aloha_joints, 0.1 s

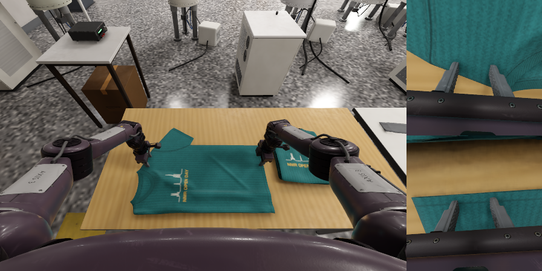R joints 57 22 -99 27 -52 4 9, 544 -319 17, 0 0 -100, -100 -1 0, 51. L joints 57 24 -99 33 -53 1 13, 538 306 17, 0 0 -100, -100 -1 0, 50. Torso joints 930. Base. Head 0 54. Camera 131 0 831, 58 0 -82, 0 -100 0
[1.000, 0.419, -1.731, 0.583, -0.916, 0.017, 0.226, 0.45, 0.997, 0.385, -1.735, 0.477, -0.916, 0.074, 0.152, 0.46, 0.930, 0.000, 0.000, 0.000, -0.001, 0.948]

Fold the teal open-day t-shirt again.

[0.991, 0.400, -1.735, 0.552, -0.908, 0.026, 0.219, 0.45, 0.991, 0.356, -1.745, 0.426, -0.911, 0.094, 0.142, 0.46, 0.930, 0.000, 0.000, 0.000, 0.000, 0.948]
